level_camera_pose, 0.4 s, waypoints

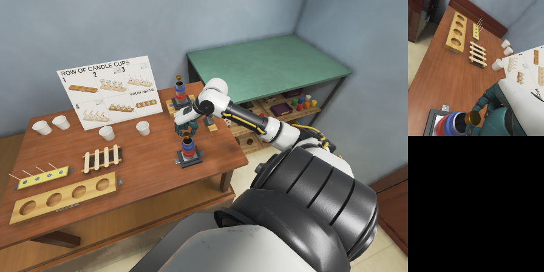R -69 546 435, 1 100 0, -100 1 3, 8, tips 14 31 124, 15 64 125, 6 43 70, -10 40 62, -21 39 56. Base. Head -45 52. Camera 721, 0 79 62, 100 0 0
R483636359501600500400501503008t500500500i500500500m500500500r500500500l500500500 B500500500 E500500

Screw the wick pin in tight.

R483636359500600499427501569000t503519494i504481494m500500496r500501496l500501497
